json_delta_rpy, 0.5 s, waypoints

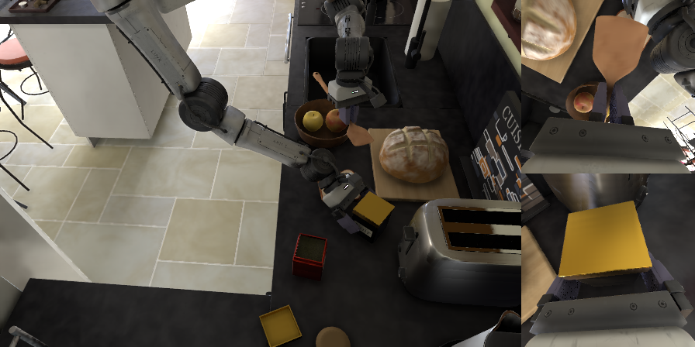R 580 5 918, 87 6 -48, 7 -100 0, 94. L 410 130 1070, 13 -6 -99, -41 -91 0, 10. Base. Camera 813 -528 1729, -49 42 -76, 69 72 -6

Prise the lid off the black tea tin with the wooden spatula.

{"right": {"position": {"x": 2.2, "y": 0.3, "z": -1.0}, "rotation": {"roll": 0.0, "pitch": 0.1, "yaw": 0.0}, "grip": 0.57}, "left": {"position": {"x": -0.3, "y": 0.0, "z": 0.0}, "grip": 0.00}, "base": {"forward": 0.2, "left": -0.2, "turn_left": 0.0}}
